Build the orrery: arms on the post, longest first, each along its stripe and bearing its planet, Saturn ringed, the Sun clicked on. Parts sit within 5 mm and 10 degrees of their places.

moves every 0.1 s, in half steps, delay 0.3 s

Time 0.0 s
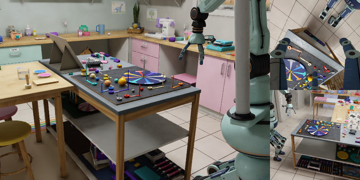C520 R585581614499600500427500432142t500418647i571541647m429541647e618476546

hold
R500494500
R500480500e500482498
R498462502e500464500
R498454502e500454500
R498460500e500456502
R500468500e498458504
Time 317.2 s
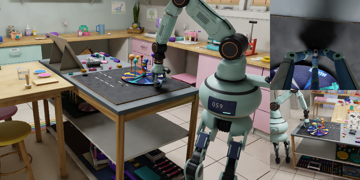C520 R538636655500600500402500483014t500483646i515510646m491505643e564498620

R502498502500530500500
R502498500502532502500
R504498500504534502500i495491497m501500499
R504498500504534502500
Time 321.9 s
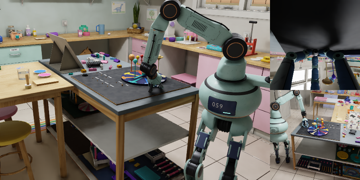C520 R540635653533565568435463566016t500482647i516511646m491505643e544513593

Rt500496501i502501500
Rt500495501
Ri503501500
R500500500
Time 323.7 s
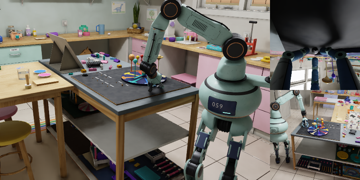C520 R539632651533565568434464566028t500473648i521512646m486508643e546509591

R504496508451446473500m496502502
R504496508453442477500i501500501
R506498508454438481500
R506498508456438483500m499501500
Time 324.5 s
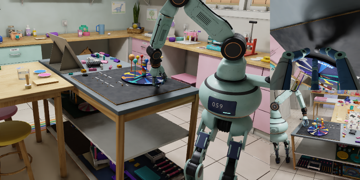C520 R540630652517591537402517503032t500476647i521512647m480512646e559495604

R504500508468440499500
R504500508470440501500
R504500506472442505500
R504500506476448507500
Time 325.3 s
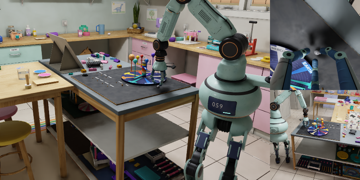C520 R541630655501600503432503427032t500476647i521512647m480512646e567493617

hold
hold
hold
hold
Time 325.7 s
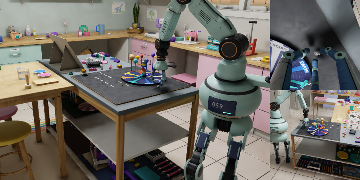C520 R541631655498600497444497417032t500476647i521512647m480512646e568494620

hold
R498506500
R496514502498500500500
R496520502
R498520500
R500516500
R500508500
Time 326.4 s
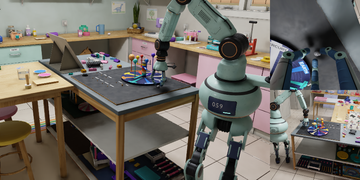C520 R541633655498600497444496417032t500476647i521512647m480512646e567496621

R500504500
hold
hold
hold
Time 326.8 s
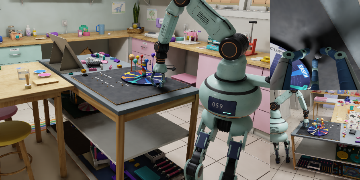C520 R541635656498600497444496417032t500476647i521512647m480512646e566497622

hold
Rt500505500i495497500m504498500
R502502498502498498500
Rt500505500i495497500m504497500
R500500498500500500500t500501500i498499499m501499500
Rt500504498i494497497m505497498
Rt500506497i491495495m508496496
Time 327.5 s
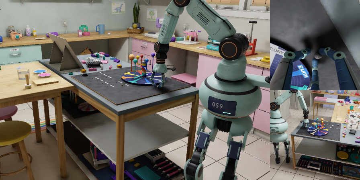C520 R541636655499600497445497417024t500480647i517510647m482511646e565497622

Rm508496496
Ri492497497
hold
hold
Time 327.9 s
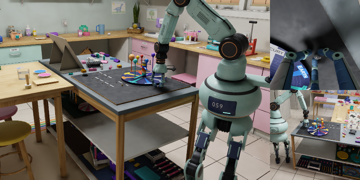C520 R541636655498600497444497417017t500485645i515506645m484508646e566497622

R500500500506500496500
R500498498512500492500
R498496496518500486500
R496494496524500483500
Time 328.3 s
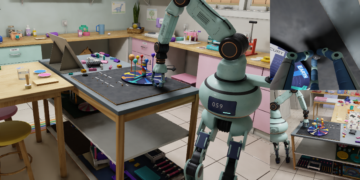C520 R541636655499600498444497417015t500487644i514505645m483507645e565497621

R494494498526500483500
R496496496528500483500
R496498496528500483500
R496498498526500483500m508498497
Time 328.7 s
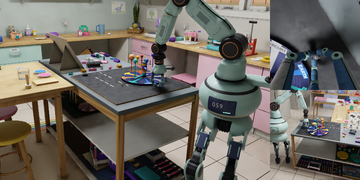C520 R541635655508599510445512417015t500487644i514505645m483507645e562497616

R496498498528500481500
R496498496528500481500
R496500496528500483500
R496500498528500483500
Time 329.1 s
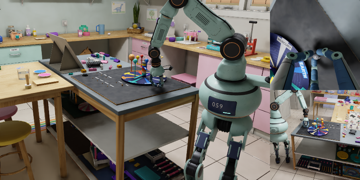C520 R541634654520594529448535422015t500487644i514505645m483507645e557499608

R498502496526500483500
R496502496526500483500
R496502496528500483500
R496502496526500483500
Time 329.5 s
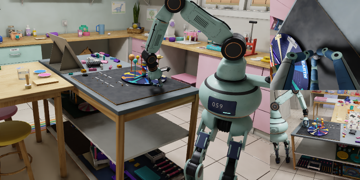C520 R540634654532582547455557432015t500487644i515505645m484507645e550505601

R498504496522500485500
R498504498518500486500
R498502498512500492500
R500502498508500496500
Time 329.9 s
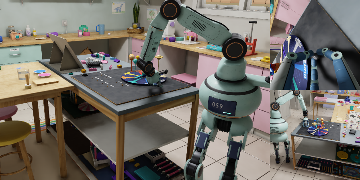C520 R540634654542566562463575445015t500487644i515505645m484507645e544513595

hold
hold
R500500500500500498500
hold
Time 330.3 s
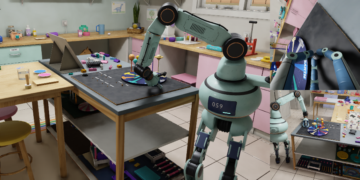C520 R540634653546556568468583453015t500487644i515505645m484507645e541519593

hold
R500504500
R500506500
R500506500
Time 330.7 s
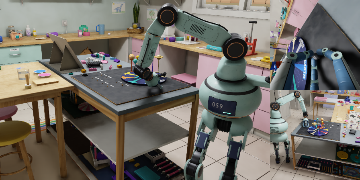C520 R540634653547556569469583454015t500487644i515505645m484507645e541520593

R500506500
hold
hold
hold
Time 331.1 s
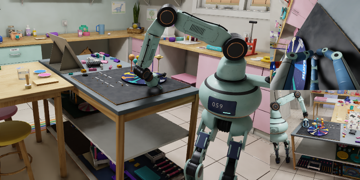C520 R540635653547556569469583454015t500487644i515505645m484507645e540521593

hold
hold
R500502500
R500504500
hold
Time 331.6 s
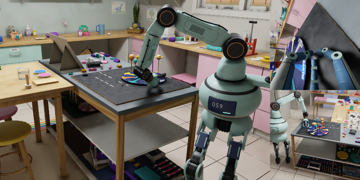C520 R540636653547556569469583454015t500487644i515505645m484506645e540521593

hold
hold
Ri496500499m504500499
Ri499500500m501500500
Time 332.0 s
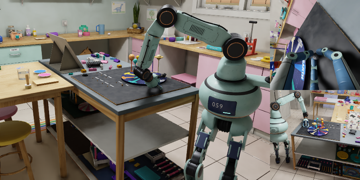C520 R540636653547556569469583454015t500487644i515504645m484506645e540521593

Rt500498500i502501500m498501500
Rt500496500i503502500m497502500
hold
Rt500498500
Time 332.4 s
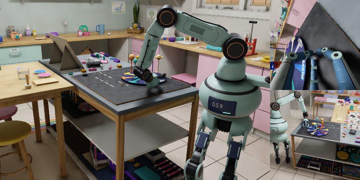C520 R540636653547556569469583454015t500487644i515504645m483506645e540521593

hold
Rm498502501
hold
Rm497503501
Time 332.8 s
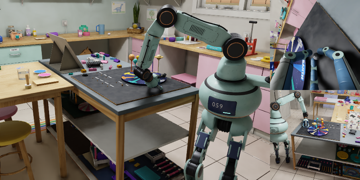C520 R540636653547556569469583454021t500483644i518506645m482506645e540521593

R500500500
R500498500
hold
R500498500m498503500
R500496500
hold
Rt500499500i501502500m502499500
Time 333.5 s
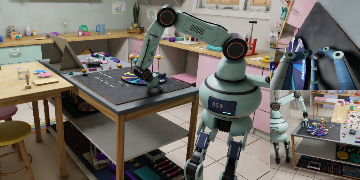C520 R540636653547556569469583454022t500483644i518506645m480508645e540521593

Rt500497502i502504501m502500501
Rt500496502i502504501m502501501
Rt500496502i501504501
Rt500497501
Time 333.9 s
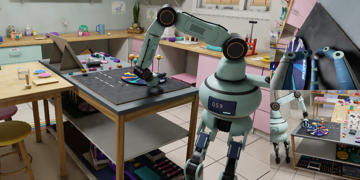C520 R540635653547556569469583454024t500482644i518507645m479510645e540521593

R496494494i501502500m499502500
R488484482t500498500
R486480482490502510500
R496482496471506527500t500499500
R508486508453510543500
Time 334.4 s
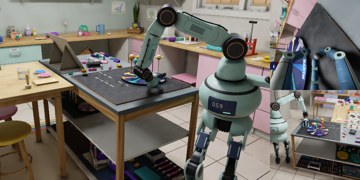C520 R539635653547556569469583454029t500478646i520511646m480511646e540520593

R514488514441514551500
R512488514439514551500
R508488512447514545500
R508490512455512537500
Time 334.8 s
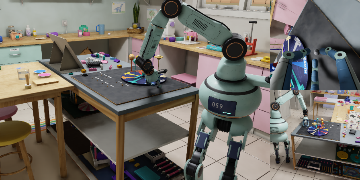C520 R538632651538575554454566441031t500477646i520512646m479512646e548507596

R506494510461510529500
R504496508469508521500
R502496506480504514500
R500498502488502508500
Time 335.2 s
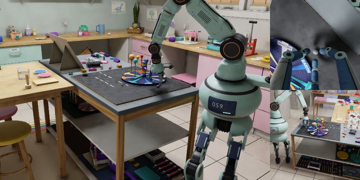C520 R540630653512598517432520429031t500477646i520512646m479512646e562494610

hold
hold
R500500500
hold
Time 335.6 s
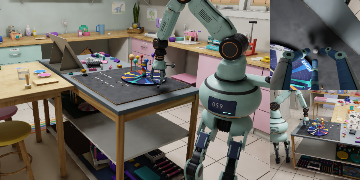C520 R540629654500600501428501430031t500477646i520512646m479512646e567493617

hold
R500510500
R498520502500500502500
R498526502
R500524500
R500518500
